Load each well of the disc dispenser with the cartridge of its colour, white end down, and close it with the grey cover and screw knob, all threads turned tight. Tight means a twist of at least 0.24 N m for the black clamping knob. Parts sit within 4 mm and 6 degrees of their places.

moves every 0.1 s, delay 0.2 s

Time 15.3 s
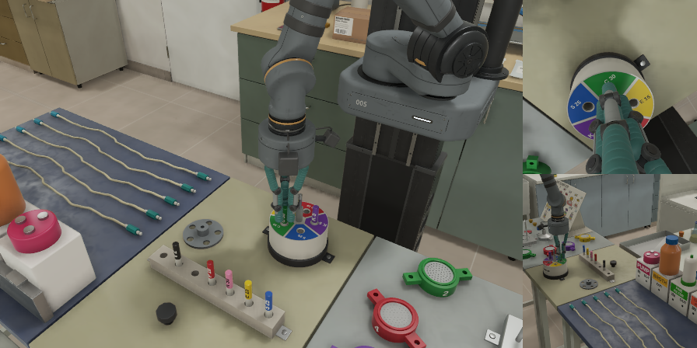C536 R510636405500600500413500549011e535510413

hold
R500502500500500500515
hold
hold
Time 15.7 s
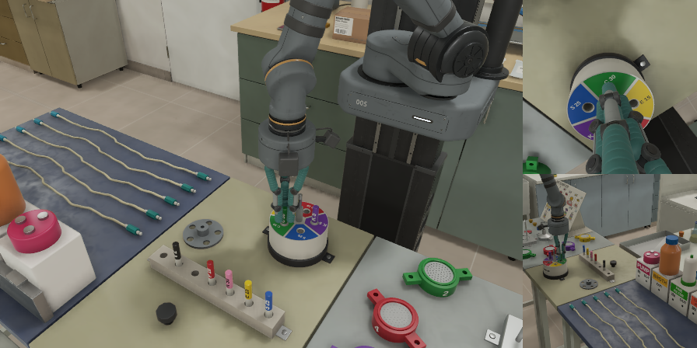C536 R510636405500600500413500549011e535510413

hold
hold
hold
R500494500
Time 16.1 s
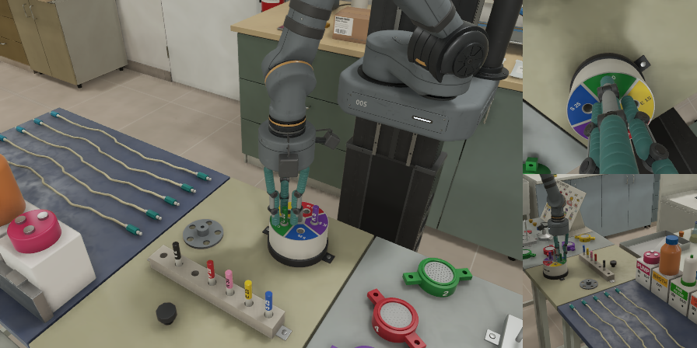C536 R510637405500600500413500549026e535510413

R500484500
R498473499500501500500
R496465496500502500500
R488463489500503500500
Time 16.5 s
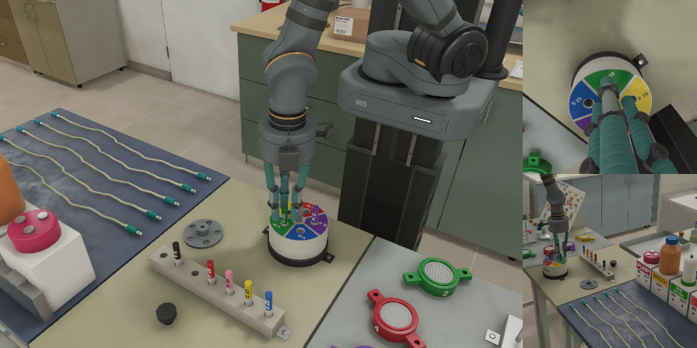C536 R510630405500600500413500550026e539506415

R476467479500504499500
R466475471500505499500
R460486467500506499500
R458495464500506500500
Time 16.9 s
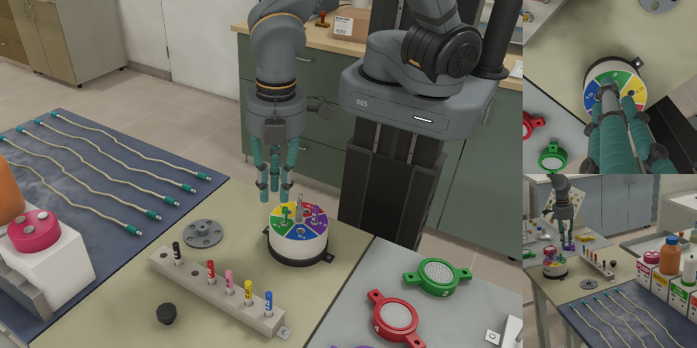C536 R501616397500600500416500555026e541502413

R458502464500505500500
R461513466499505500500
R465525470499505501500
R474535478499505501500e475534483
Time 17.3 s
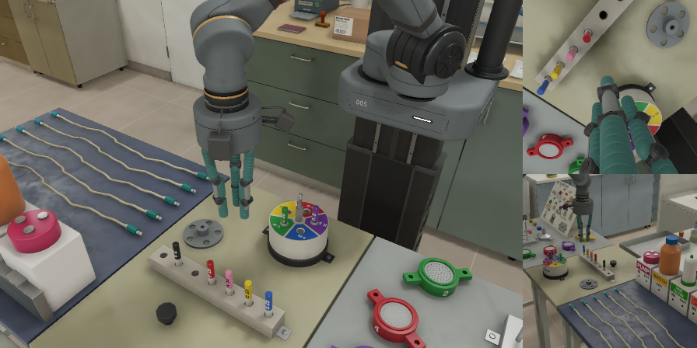C536 R485615384501600501421500561026e530508407

R485542488499504501500
R494541495
R498534498
R499527499
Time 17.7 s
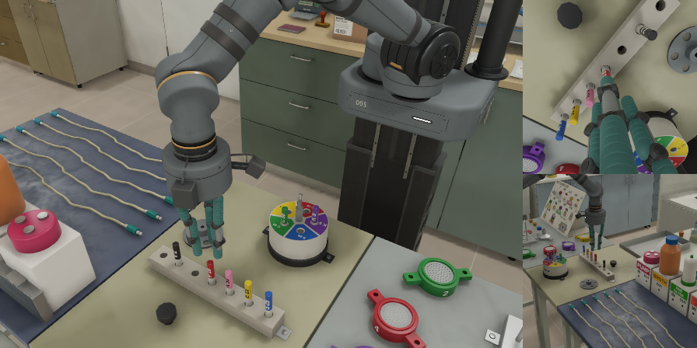C536 R476631376501600501425500566026e518522399

R500522500
R500515500
R501507500
hold
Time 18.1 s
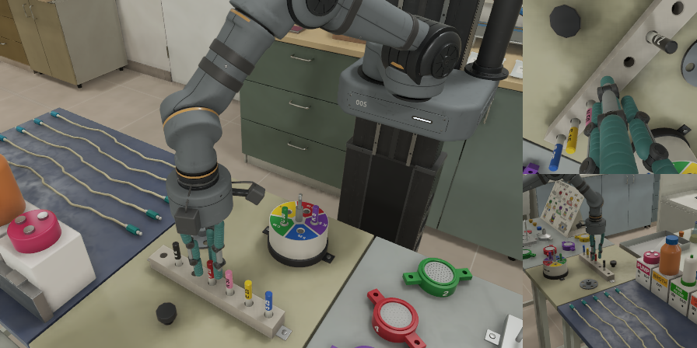C536 R475642376500600500425500566026e514529397

hold
hold
R499500500
R499500501500500500482
R499500501
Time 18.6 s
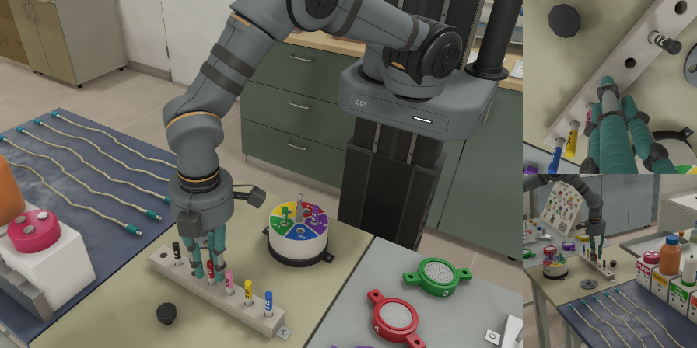C536 R475643376500600500425500566026e514530397

hold
hold
hold
hold
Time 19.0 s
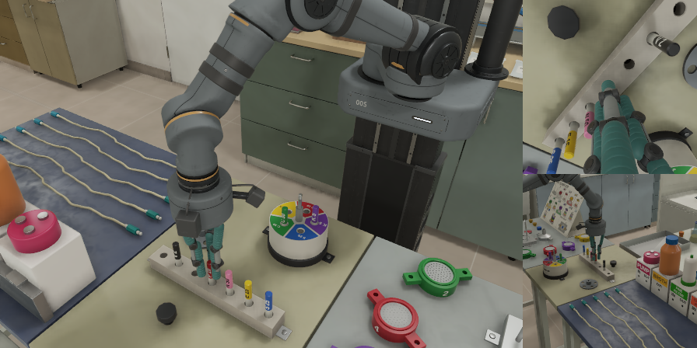C536 R475643376500600500425500566012e514530397

R500498500500500500496
R500490500
R500480500
R502469501500501500500
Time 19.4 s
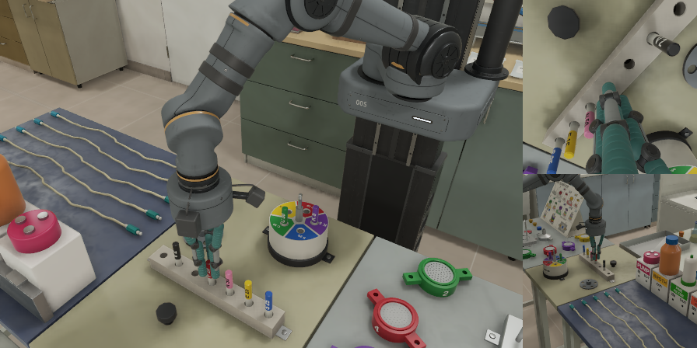C536 R475643376500600500425500566011e514530397

R505463504
R515461512500502500500
R525461520500504499500
R532466526501504499500
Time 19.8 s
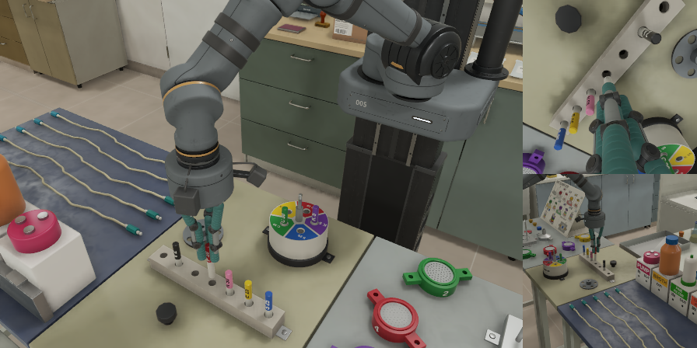C536 R477628377499600500426500567011e521518401

R536471530501504499500
R538476532501504499500
R539478532501504499500
R539479533501504499500
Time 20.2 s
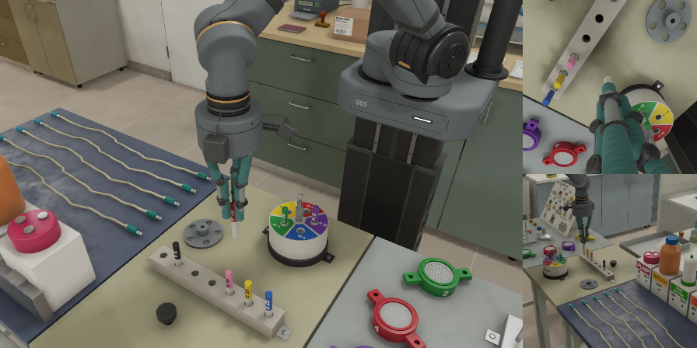C536 R491614389499600499430500571011e537504411

R540480533502504499500
R540485533502504498500
R539492532501504498500
R533506528501504499500
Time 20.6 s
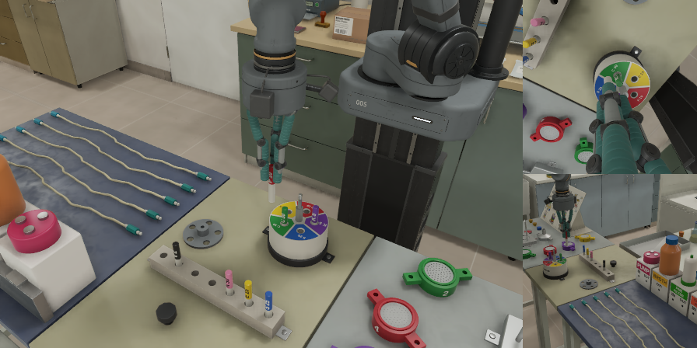C536 R506606401498600499434500575011e551496418

R526521522501504499500
R515535512501504499500
R506542505501503499500
R501535502
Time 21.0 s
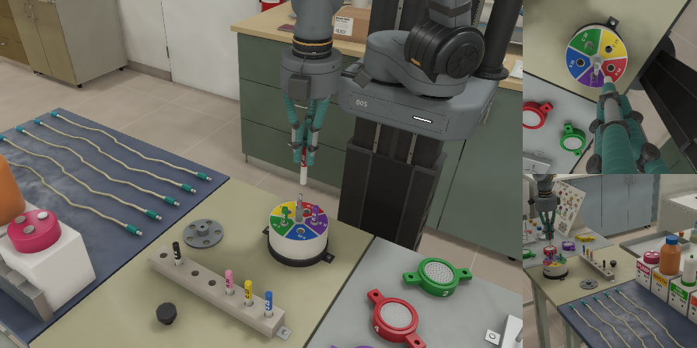C536 R521608413499600499438500579011e562493424

R500522501
R501510501500500501500
R501503500
hold
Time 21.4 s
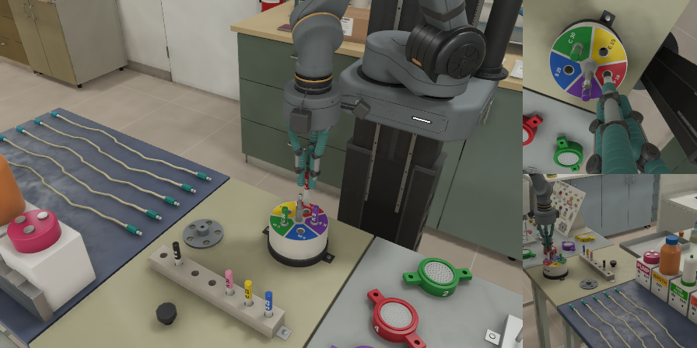C536 R522623415501600500440500580011e550498422

hold
R499505500
R499511500
R499513500
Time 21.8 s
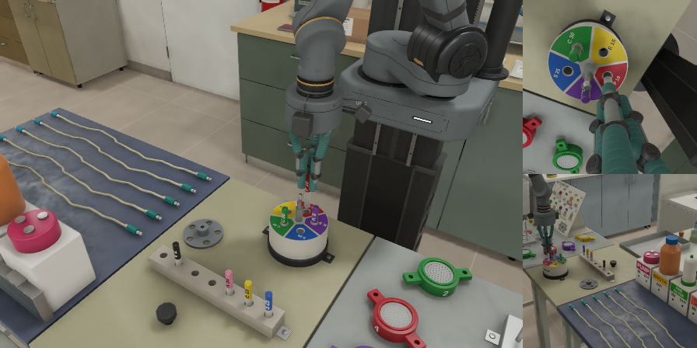C536 R522624414500600500440500580011e549499421

R500512500
R500514500
R500517500
R500517500
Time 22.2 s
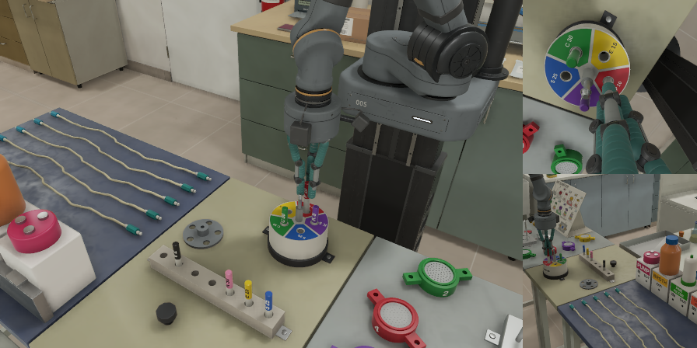C536 R522629414500600500440500580011e545501420

R500514500
R499508501
R499504501
R499502500
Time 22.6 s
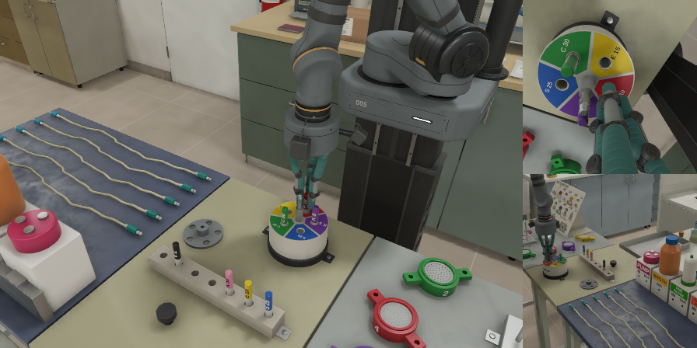C536 R522636414500600500440500580011e539506419

hold
hold
R499502500500500500515
hold
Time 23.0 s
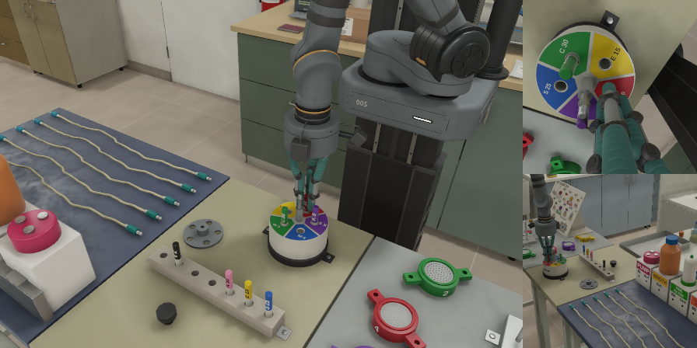C536 R522636414500600500440500580011e539506419

hold
hold
hold
hold
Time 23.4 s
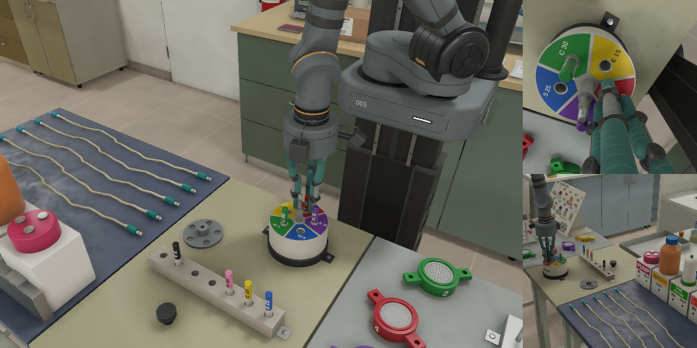C536 R522637414500600500440500580025e538507419

R500495500
R500485500e517490505
R500474500500499500500e530485508
R501463500500498500500e538481510
